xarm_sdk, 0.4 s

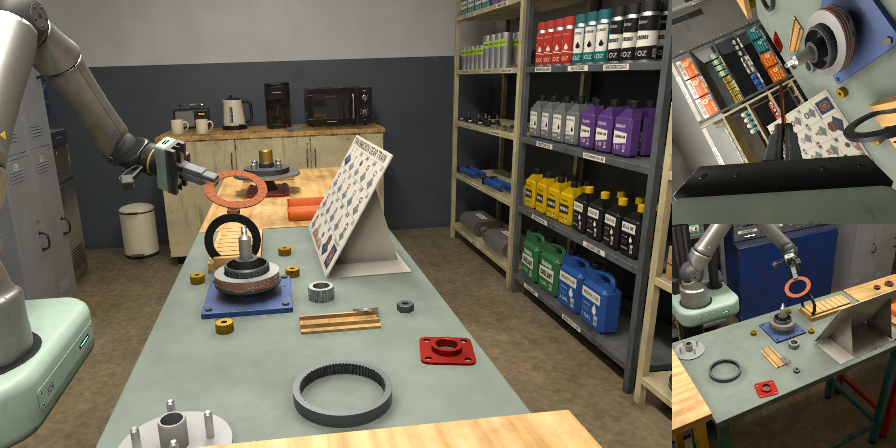R 334 413 1047, 89 -36 -29, -12 43 -89, 2. Base. Camera 474 -727 1247, 10 96 -26, 99 -11 -3
arm.set_servo_cartesian([333.7, 412.7, 1046.5, -107.9, 19.9, -118.3])
arm.set_gripper_position(18)
base.move(0.0, 0.0, 0.0)

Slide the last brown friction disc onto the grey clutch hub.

arm.set_servo_cartesian([342.9, 349.4, 1016.6, -99.4, 5.5, -115.3])
arm.set_gripper_position(1)
